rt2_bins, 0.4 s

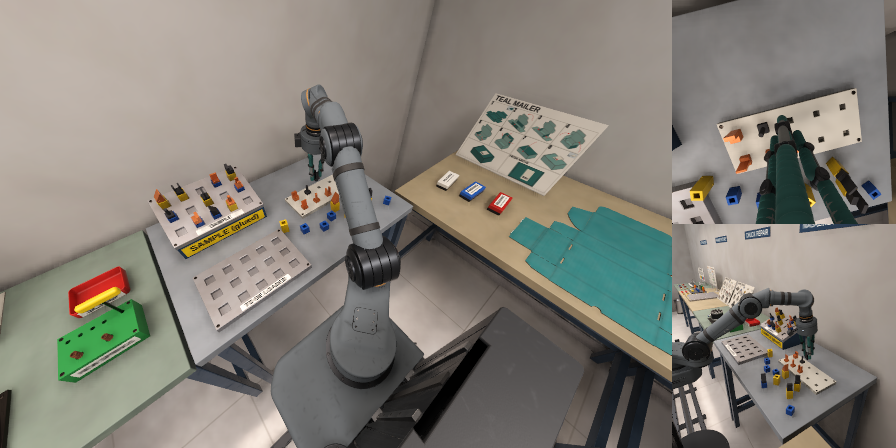R 643 -297 91, 16 -1 -99, 48 -87 9, 27. Base. Camera 1 118 653, 51 -42 -76, -64 -77 0

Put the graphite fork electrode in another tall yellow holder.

0 99 191 150 129 128 108 223 128 128 128
